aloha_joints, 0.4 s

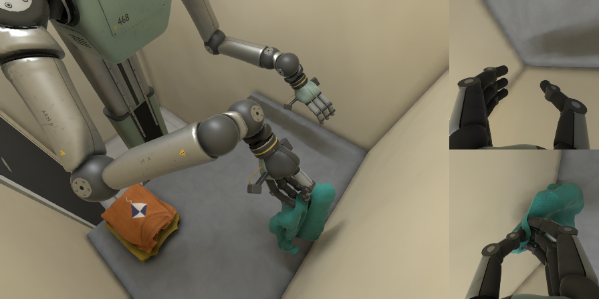R joints 37 25 -34 103 -53 -77 -86, 683 -150 309, 73 -7 -68, -68 5 -73, 0, tips 0 -5 144, 23 15 144, 0 12 151, -23 1 144. L joints 5 19 -10 103 -9 -60 -13, 646 273 186, 71 6 -70, -56 66 -51, 56, tips 0 38 145, 23 -36 147, 0 -36 146, -23 -36 146. Torso joints 907. Base. Camera 632 -407 785, -30 49 -82, 86 51 -2
[0.095, 0.338, -0.177, 1.792, -0.158, -1.050, -0.229, 0.44, 0.000, 0.038, 0.145, 0.023, -0.036, 0.147, 0.000, -0.036, 0.146, -0.023, -0.036, 0.146, 0.638, 0.432, -0.596, 1.791, -0.925, -1.337, -1.499, 0.00, 0.000, -0.005, 0.144, 0.023, 0.015, 0.144, 0.000, 0.012, 0.151, -0.023, 0.001, 0.144, 0.907, 0.000, 0.000, 0.000]

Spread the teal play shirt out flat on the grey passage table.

[0.096, 0.338, -0.177, 1.791, -0.158, -1.051, -0.229, 0.44, 0.000, 0.037, 0.145, 0.023, -0.035, 0.147, 0.000, -0.036, 0.147, -0.023, -0.036, 0.146, 0.550, 0.396, -0.542, 1.823, -0.656, -1.374, -1.810, 0.00, 0.000, 0.008, 0.137, 0.023, 0.015, 0.144, 0.000, -0.008, 0.142, -0.023, 0.000, 0.143, 0.907, 0.000, 0.000, 0.001]
